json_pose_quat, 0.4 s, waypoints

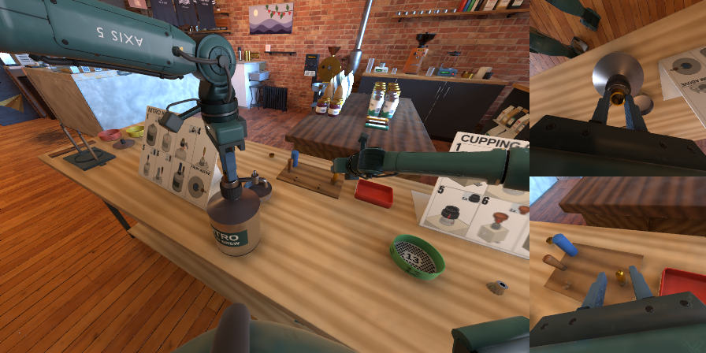R 617 -367 96, 76 -13 -63, -17 -99 1, 40. L 446 22 243, 0 -2 -100, 94 34 0, 25. Base. Head -8 37. Camera 115 -12 472, 79 -11 -60, -14 -99 0
{"right": {"position": [0.617, -0.367, 0.096], "rotation": [0.039, 0.900, -0.075, 0.427], "gripper": 0.040}, "left": {"position": [0.446, 0.022, 0.243], "rotation": [0.005, 0.576, 0.818, -0.006], "gripper": 0.025}, "base": [0.000, 0.000, 0.000], "head": [-0.138, 0.648]}

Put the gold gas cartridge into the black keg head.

{"right": {"position": [0.629, -0.368, 0.061], "rotation": [0.041, 0.900, -0.075, 0.427]}, "left": {"position": [0.446, 0.023, 0.242], "rotation": [0.004, 0.833, 0.554, -0.004], "gripper": 0.016}, "base": [0.000, 0.000, -0.001]}
